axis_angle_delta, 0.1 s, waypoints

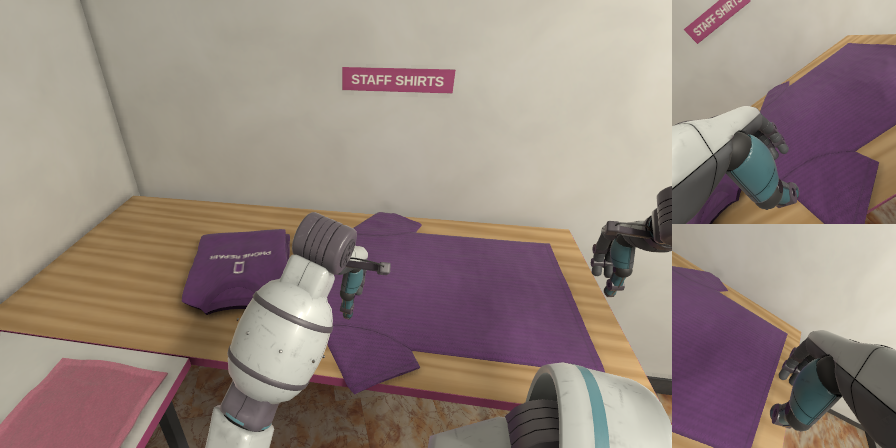R 602 63 1006, -1 0 -100, 99 11 -1, 43, tips 22 26 153, 30 89 155, 6 89 155. L 416 558 963, 0 0 -100, -99 -12 0, 52, tips 22 -21 153, 30 -93 155, 6 -94 154. Base. Camera -213 353 1573, 79 30 -54, 34 -94 -2

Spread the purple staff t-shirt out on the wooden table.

right position: -1.5 -0.4 -3.6; rotation: 0.04 -0.21 -0.98 1.0; gripper: 3.6; thumb: 0.0 0.5 -0.1; index: 0.0 -0.4 -0.2; middle: 0.0 -0.3 -0.1
left position: -0.8 -1.0 -2.5; rotation: -0.11 0.16 -0.98 1.3; gripper: 4.8; thumb: 0.0 -0.1 0.0; index: 0.0 0.0 0.0; middle: 0.0 0.1 0.0
